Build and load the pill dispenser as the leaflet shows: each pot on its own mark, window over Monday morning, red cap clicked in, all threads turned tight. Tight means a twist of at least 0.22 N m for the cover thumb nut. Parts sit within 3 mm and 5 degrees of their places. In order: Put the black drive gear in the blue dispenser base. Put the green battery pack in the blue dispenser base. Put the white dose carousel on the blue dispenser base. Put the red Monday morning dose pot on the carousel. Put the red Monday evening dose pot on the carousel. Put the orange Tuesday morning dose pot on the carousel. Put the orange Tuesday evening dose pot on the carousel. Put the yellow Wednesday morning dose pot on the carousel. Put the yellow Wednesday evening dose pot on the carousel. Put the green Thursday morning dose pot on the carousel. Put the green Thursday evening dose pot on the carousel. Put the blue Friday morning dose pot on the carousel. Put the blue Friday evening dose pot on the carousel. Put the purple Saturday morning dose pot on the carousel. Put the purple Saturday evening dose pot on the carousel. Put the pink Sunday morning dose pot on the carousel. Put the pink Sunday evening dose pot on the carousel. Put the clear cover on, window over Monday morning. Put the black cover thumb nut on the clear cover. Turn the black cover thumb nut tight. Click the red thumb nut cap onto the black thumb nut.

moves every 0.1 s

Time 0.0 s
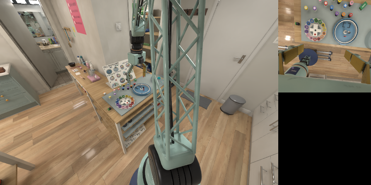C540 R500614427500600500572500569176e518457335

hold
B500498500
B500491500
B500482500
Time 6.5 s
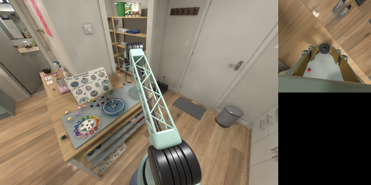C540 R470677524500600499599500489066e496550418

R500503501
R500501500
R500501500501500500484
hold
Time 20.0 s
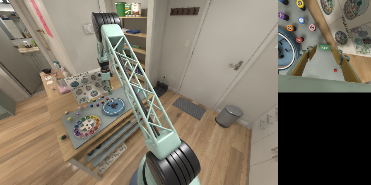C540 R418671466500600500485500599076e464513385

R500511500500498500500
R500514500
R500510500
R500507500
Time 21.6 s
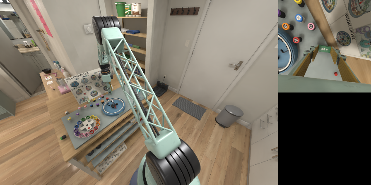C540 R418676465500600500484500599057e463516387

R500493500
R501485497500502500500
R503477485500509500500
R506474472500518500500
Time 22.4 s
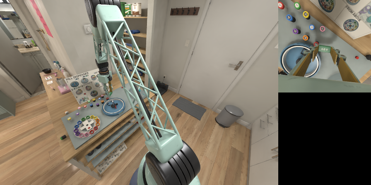C540 R423664441499600503535498594057e467496371

R512499448497530499500
R511500450497529499500
R509502457497522499500
R508503466498514499500
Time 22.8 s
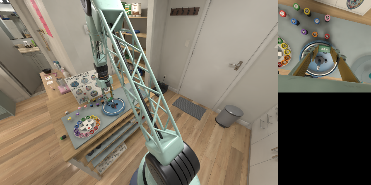C540 R427665422499600502567499574057e468487361

R505506479498507499500
R502506490
R500505497
R500502500499500500500
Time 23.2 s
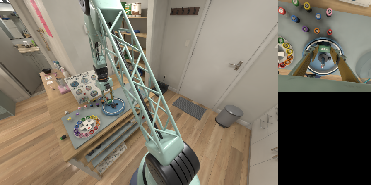C540 R428667417500600500570500571057e468486360

R500500500
hold
hold
hold
R500501500497500499500
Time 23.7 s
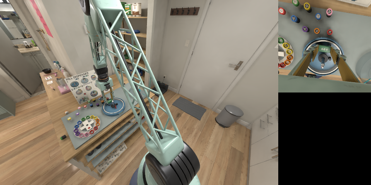C540 R428667417500600500570500571057e468487360

R499503501493500498500
R499504502489500497500
R499504503488500497500
R499505503490500497500
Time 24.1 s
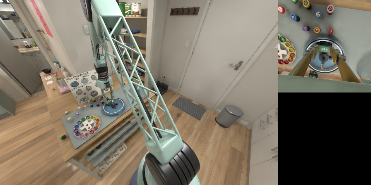C540 R428668418504599487570506571057e466493366

R499506502494500498500
R500506501497500499500
R501505500
R500505501
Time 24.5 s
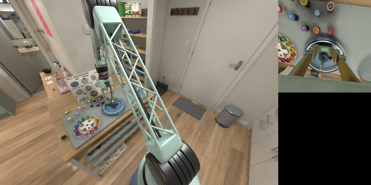C540 R428670418506598481570509571057e464497371

R500503502
R500502502
R500501502501500500500
R499500502503500501500
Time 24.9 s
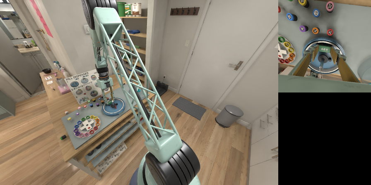C540 R428672419506598481570509571057e464498371

R500500500506500502500
R500501498510500503500
R500502497511500504500
R500502498509500503500
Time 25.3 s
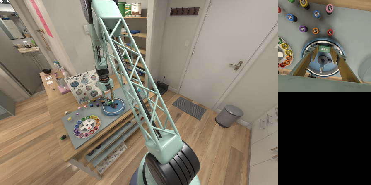C540 R428672418501600495570503571057e466492366

R501502499505500501500
R500502499502500499500
R500502499501500499500
R500502499
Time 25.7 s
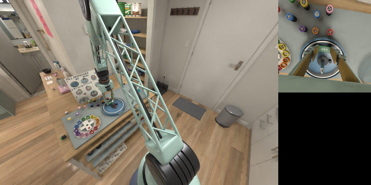C540 R428673418500600500570500571057e466491364

hold
hold
R500501499500500500510
hold
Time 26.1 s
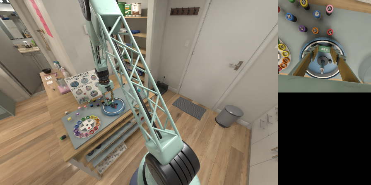C540 R428673418500600500570500571057e466491364

hold
hold
R500498500
R500492500
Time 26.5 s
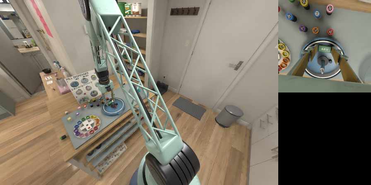C540 R428673417500600500570500571067e466490364

R499486498500500500487
R493482490
R485484479
R476489467
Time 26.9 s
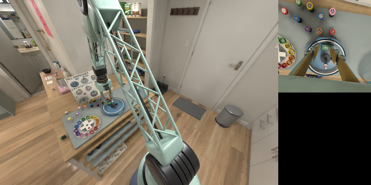C540 R425667413500600501570500571054e466486358

R471494460
R469499456
R469500456
R469501456
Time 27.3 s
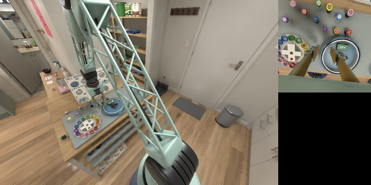C540 R412665396500600502570499571054e457483347

R468503456
R468504456
R468504456
R470504456
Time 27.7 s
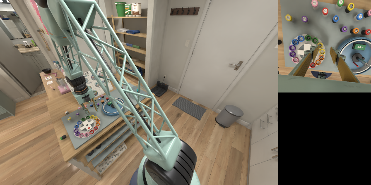C540 R398667377501600502570498571054e447483336

R471505458
R475506465
R481506474
R489507485
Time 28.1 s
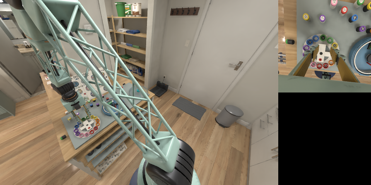C540 R388669362501600502570498571054e439484327

R495507493498500501500
R499505498
R500502500
hold
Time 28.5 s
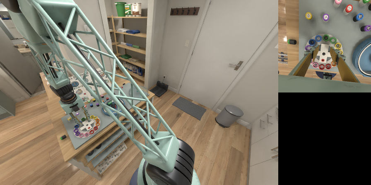C540 R386671360500600501570499571054e438485327

hold
hold
R500501500
R501506500
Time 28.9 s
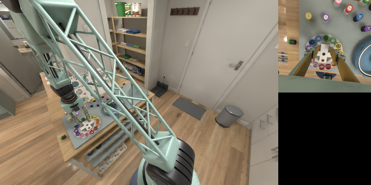C540 R386671360500600500570500571054e438486328

R501511500
R500513500
R500511500
R500507500
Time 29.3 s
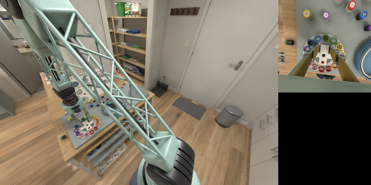C540 R387676360500600500570500571054e435488329

R500504500
hold
hold
R500500500500500500481
hold
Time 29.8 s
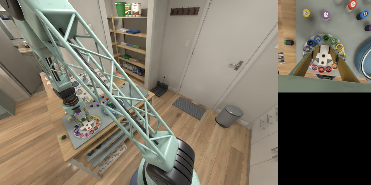C540 R387677360500600500570500571054e435489330

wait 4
R500500500500500500495
hold
hold
R500494500
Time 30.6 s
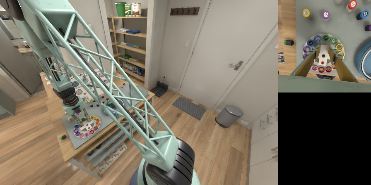C540 R387677360500600500570500571039e435489330

R501486501
R503471503
R506460507
R513455514
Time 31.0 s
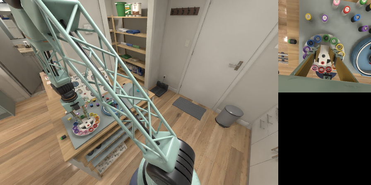C540 R388666362500600501570500571039e442482327

R519459522
R525467529
R529474533
R532482537
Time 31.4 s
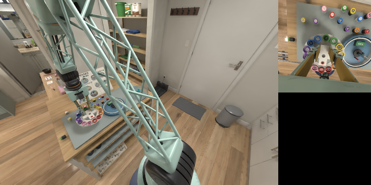C540 R398651373499600500570501571039e456474328

R534488539
R534493540
R534496540
R535498540
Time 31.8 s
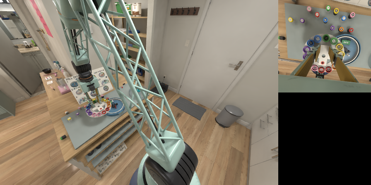C540 R412648389499600499570502571039e466472336

R535499540
R534500539
R532500537
R528501532
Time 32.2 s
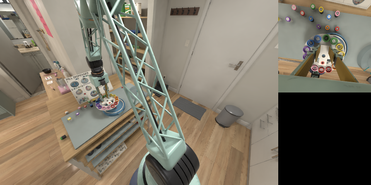C540 R427647405499600499570502571039e474473345

R522503525
R513505515
R506505507
R502504502
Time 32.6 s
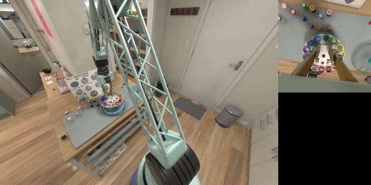C540 R433649412499600499570501571039e477475349

hold
hold
hold
hold
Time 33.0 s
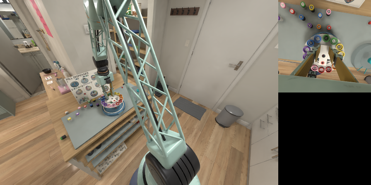C540 R434649413500600500570500571039e476475349

R498505501
R498510501
R498513501
R500513500
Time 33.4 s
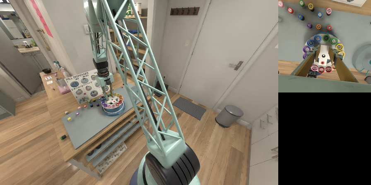C540 R433654413500600500570500571039e475477351

R500512500
R500512500
R500513500
R500515500
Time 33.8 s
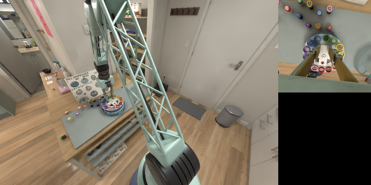C540 R433660413500600500570500571039e473480354

R500515500
R500512499
R500511499
R500511500
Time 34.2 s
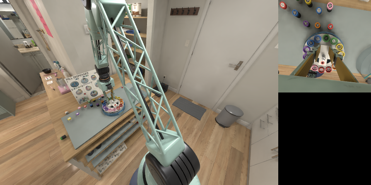C540 R433665413500600500570500571039e471483357

R500510500
R500509500
R500506500
R500504500
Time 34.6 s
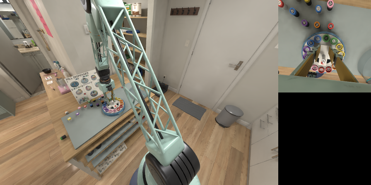C540 R433669413500600500570500571039e469485359

hold
hold
hold
R500501500500500500512
hold
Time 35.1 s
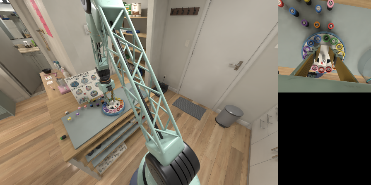C540 R433669413500600500570500571042e469485360

hold
R500500500
R500496500
R500490500
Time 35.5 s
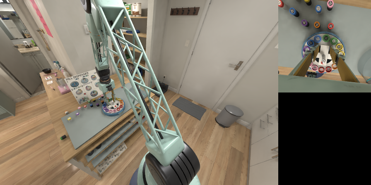C540 R433668413500600500570500571052e469485359

R494485499500499500491
R483484497500498500500
R469486496500495500500
R457491495500491500500
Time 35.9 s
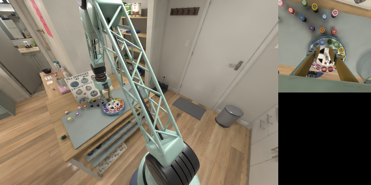C540 R424662412500600500566500575043e468483355

R451496494499488500500
R448500494499487500500
R448501494500487501500
R448503493500487501500
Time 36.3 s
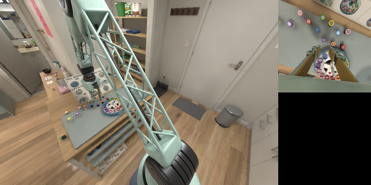C540 R402661409501600500551500586043e456488352

R448504493500487501500
R448504493500486502500
R449505494500487502500
R451505494500488502500
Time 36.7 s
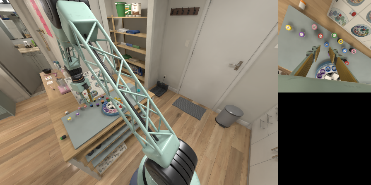C540 R380663407502600499533500594043e443495350

R456506495500490502500
R464506495501494502500
R476507497
R488510499
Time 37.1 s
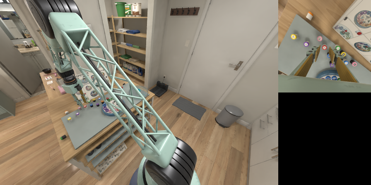C540 R367666405502600500526500597043e434503349

R498508500500500502500
hold
hold
R500500500500500501500
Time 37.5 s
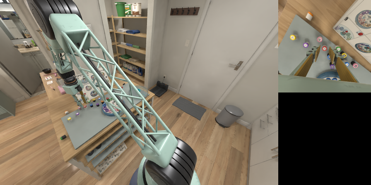C540 R366667405500600500526500597043e433503349

R500500500
R501504500
R503510500
R503515500
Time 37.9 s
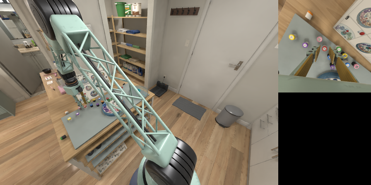C540 R367670405500600500526500597043e433504350

R502515500
R501511500
R500507500
R500503500
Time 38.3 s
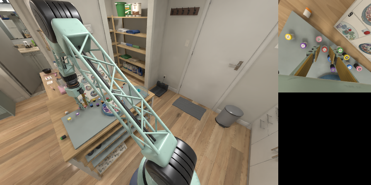C540 R367674405500600500526500597043e432507351

hold
hold
R500500500500500500478
hold
R500501500
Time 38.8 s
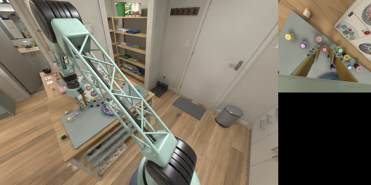C540 R367675405500600500526500597032e432507352

hold
hold
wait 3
R500493500
R502484500
